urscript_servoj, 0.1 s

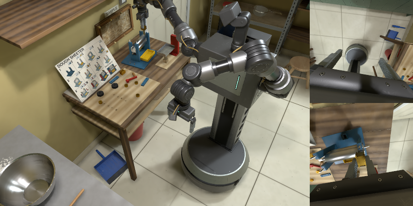R joints 36 126 -104 51 -53 58 -72, -122 -849 234, 0 0 -100, -97 -25 0, 24. L joints 142 -9 -136 83 -38 57 -172, 528 7 328, 0 0 -100, 0 -100 0, 110. Torso joints 689. Base. Camera 1096 406 1213, -49 -48 -73, -66 75 -5
servoj([0.6338, 2.1962, -1.8104, 0.8981, -0.9334, 1.0203, -1.2584]) # right
rq_move(198) # right
servoj([2.4823, -0.1539, -2.3727, 1.4567, -0.6653, 0.9895, -3.0067]) # left
rq_move(0) # left
set_torso([0.689])
set_base([0.000, 0.000, 0.0000])

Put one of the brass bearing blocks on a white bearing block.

servoj([0.6730, 2.1958, -1.8143, 0.9267, -0.9304, 0.9701, -1.2487]) # right
rq_move(253) # right
servoj([2.4817, -0.1522, -2.3735, 1.4576, -0.6648, 0.9885, -3.0077]) # left
set_base([0.000, 0.000, 0.0002])
